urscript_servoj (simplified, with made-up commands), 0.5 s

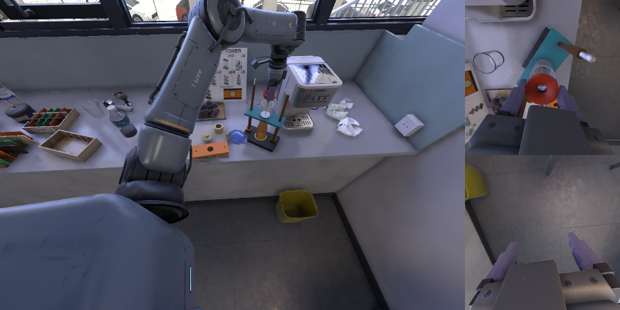R joints 17 0 3 83 -5 -100 3, 530 -256 947, 0 0 -100, 0 -100 0, 94. L joints -36 135 -6 62 -58 54 75, 449 685 1290, -1 1 -100, -28 -96 0, 59. Torso joints 595. Base. Head 81 55. Camera 172 71 1717, 9 57 -82, 99 -16 0
right: servoj([0.2980, -0.0034, 0.0474, 1.4501, -0.0946, -1.7485, 0.0489])
right: rq_move(0)
left: servoj([-0.6367, 2.3531, -0.1128, 1.0848, -1.0203, 0.9341, 1.3135])
left: rq_move(95)
set_torso([0.595])
set_base([0.000, 0.000, 0.0000])
set_head([1.4089, 0.9590])

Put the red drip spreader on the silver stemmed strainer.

left: servoj([-0.6524, 2.3277, -0.0908, 1.1020, -1.0037, 0.8953, 1.3329])
left: rq_move(106)
set_base([0.000, 0.000, 0.0003])
set_head([1.4073, 0.9588])
